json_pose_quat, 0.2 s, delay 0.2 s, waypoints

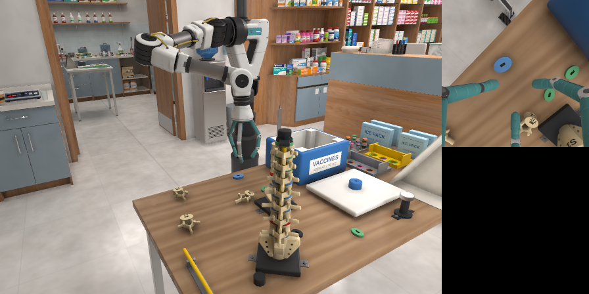R 423 -347 109, 5 -1 -100, 98 19 5, 59, tips 0 -36 199, 32 18 199, -31 18 199. Base. Camera 1259 -1007 566, -78 52 -36, 56 83 -3
{"arm": {"position": [0.423, -0.347, 0.109], "rotation": [0.023, 0.635, 0.772, 0.013], "gripper": 0.059, "thumb": [0.000, -0.036, 0.199], "index": [0.032, 0.018, 0.199], "middle": [-0.031, 0.018, 0.199]}, "base": [0.000, 0.000, 0.000]}

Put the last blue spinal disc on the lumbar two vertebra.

{"arm": {"position": [0.395, -0.344, 0.076], "rotation": [0.007, 0.763, 0.647, 0.004]}}
